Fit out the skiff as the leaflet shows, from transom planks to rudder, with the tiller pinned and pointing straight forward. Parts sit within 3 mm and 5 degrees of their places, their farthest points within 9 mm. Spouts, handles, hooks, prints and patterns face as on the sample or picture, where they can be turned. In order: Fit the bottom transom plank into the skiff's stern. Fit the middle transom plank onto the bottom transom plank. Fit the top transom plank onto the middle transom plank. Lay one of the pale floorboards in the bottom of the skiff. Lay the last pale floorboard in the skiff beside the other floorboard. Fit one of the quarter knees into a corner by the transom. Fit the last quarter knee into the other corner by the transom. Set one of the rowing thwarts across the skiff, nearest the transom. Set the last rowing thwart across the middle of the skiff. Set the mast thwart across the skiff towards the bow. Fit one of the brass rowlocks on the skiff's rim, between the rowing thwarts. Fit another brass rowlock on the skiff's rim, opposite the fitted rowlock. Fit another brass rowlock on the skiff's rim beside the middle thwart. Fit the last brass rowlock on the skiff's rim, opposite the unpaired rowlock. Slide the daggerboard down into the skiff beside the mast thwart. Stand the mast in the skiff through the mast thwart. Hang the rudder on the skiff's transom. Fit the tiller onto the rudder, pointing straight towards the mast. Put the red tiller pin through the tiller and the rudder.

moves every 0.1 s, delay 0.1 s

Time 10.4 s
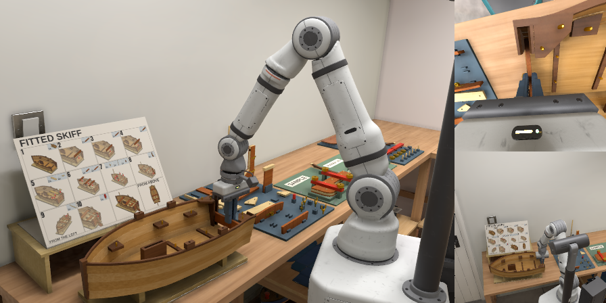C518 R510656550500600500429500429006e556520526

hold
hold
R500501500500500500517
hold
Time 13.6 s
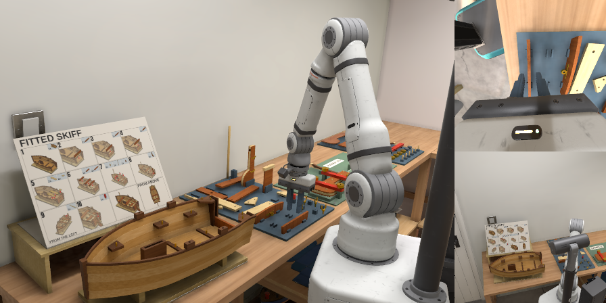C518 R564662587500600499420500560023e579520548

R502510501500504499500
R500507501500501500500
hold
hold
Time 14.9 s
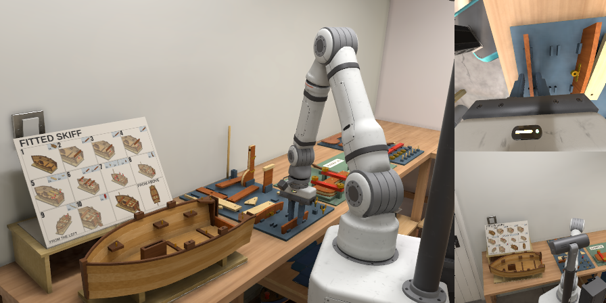C518 R565672587500600499423500564023e577526558

hold
R500500500500500500477
hold
hold
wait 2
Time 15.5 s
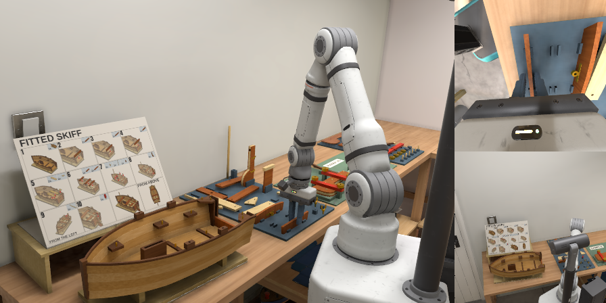C518 R565672587500600499423500564014e577526558

hold
hold
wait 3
R500491500
R499482499500499500500
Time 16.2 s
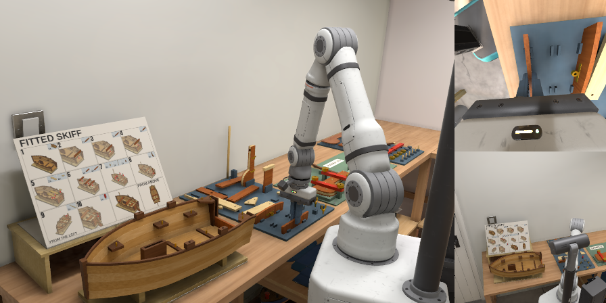C518 R565672587500600499423500564006e577526558

R495476496500493500500
R490474494500486500500
R484474490500482500500
R479475486500481500500
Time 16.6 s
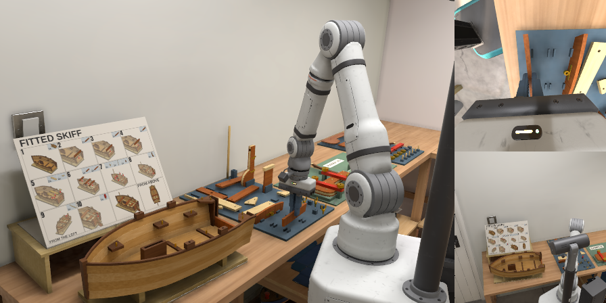C518 R563663586500600500417500555006e579521549

R476477484500481500500
R475479484500480500500
R475481483500480500500
R474482483499481500500
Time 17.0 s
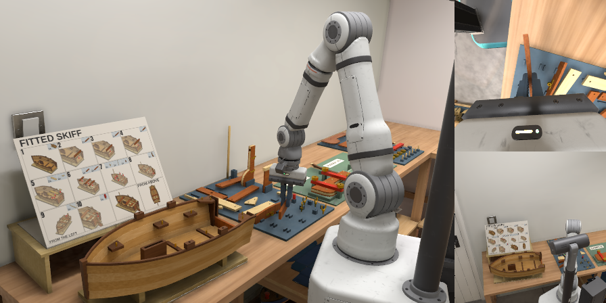C518 R554653579501600500404501529006e578516537

R474482483499481500500
R473483483500480501500
R473484482500480501500
R473484481499481500500
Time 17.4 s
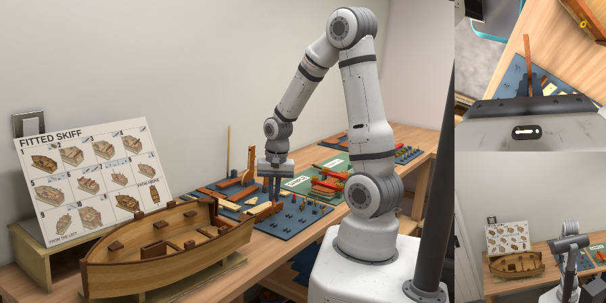C518 R542645572501600500400501501006e578513528

R472485482499481500500
R472486482500481501500
R472487481500480501500
R471487481500480500500
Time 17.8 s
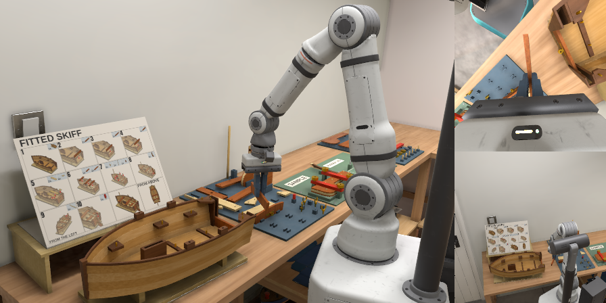C518 R530639564500600500404500472006e578512522

R471488482499481500500
R471490482499481500500
R472493481500481500500
R473496482500482500500
